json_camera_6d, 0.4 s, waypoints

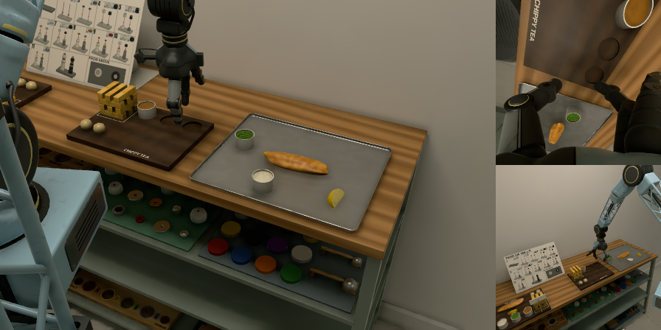R -172 -152 1262, 0 78 63, 10 -62 78, 60, tips 0 -43 176, 30 120 161, 0 41 178, -30 122 160. Camera 1600, 1 -80 -60
{"arm": {"position": [-0.172, -0.152, 1.262], "rotation": [-0.995, -0.066, 0.077, 0.101, -0.622, 0.776], "gripper": 0.060, "thumb": [0.000, -0.043, 0.176], "index": [0.030, 0.120, 0.161], "middle": [0.000, 0.041, 0.178], "ring": [-0.030, 0.122, 0.160]}}

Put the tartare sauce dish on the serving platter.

{"arm": {"position": [-0.049, -0.079, 1.167], "rotation": [-0.935, 0.206, -0.290, -0.355, -0.587, 0.728], "gripper": 0.061, "thumb": [0.000, -0.043, 0.176], "index": [0.030, 0.125, 0.156], "middle": [0.000, 0.041, 0.178], "ring": [-0.030, 0.125, 0.157]}}
